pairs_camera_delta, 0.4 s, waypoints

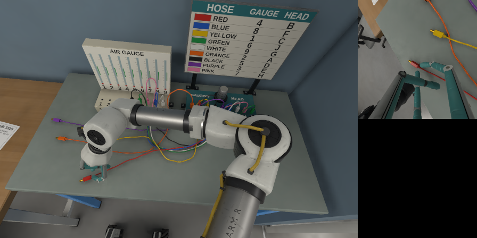R -313 193 636, -45 59 67, 83 1 56, 44, tips 0 53 154, 14 8 199, -14 8 199. Base. Camera 692, 6 -53 -84

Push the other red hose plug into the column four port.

position x=-7 y=+15 z=+14 rotation rx=+1.0 ry=-0.3 rz=-4.3 thumb thumb_x=+0 thumb_y=+0 thumb_z=+0 index index_x=+0 index_y=+0 index_z=+0 middle middle_x=-1 middle_y=+0 middle_z=+0 | base forward=+0 left=+0 turn_left=+0.0
